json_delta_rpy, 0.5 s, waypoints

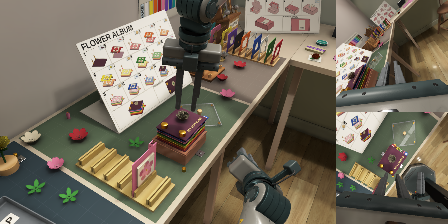R 566 -33 185, 4 0 -100, -90 -43 -4, 28. L 405 -99 39, 44 -82 -38, -81 -16 -57, 16. Base. Camera 258 531 631, 44 -68 -59, -83 -56 2

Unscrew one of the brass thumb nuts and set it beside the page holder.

{"right": {"position": {"x": -1.7, "y": 8.6, "z": -52.8}, "rotation": {"roll": 0.2, "pitch": 2.3, "yaw": -10.3}}, "left": {"position": {"x": 16.5, "y": -33.9, "z": 10.7}, "rotation": {"roll": 11.1, "pitch": -32.5, "yaw": 21.0}}, "base": {"forward": -0.1, "left": 0.1, "turn_left": 0.0}}
